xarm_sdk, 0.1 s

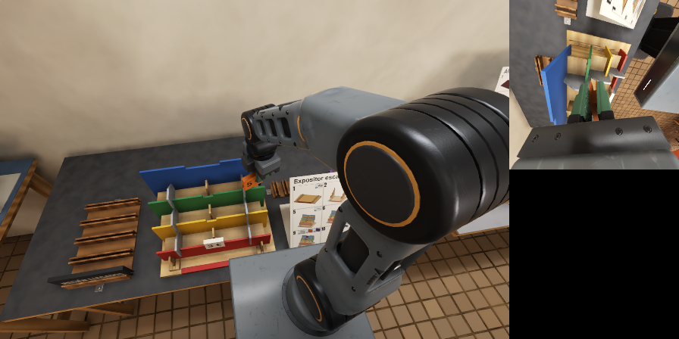R 364 79 325, 1 -1 -100, -93 -37 0, 12. Base. Camera 11 154 848, 58 -10 -81, -17 -99 0
arm.set_servo_cartesian([364.3, 79.0, 324.7, -179.8, -0.4, -68.1])
arm.set_gripper_position(107)
base.move(0.0, 0.0, 0.0)

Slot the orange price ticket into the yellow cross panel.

arm.set_servo_cartesian([346.7, 130.6, 320.6, -180.0, 0.3, -76.6])
arm.set_gripper_position(0)
base.move(0.1, 0.0, 0.0)
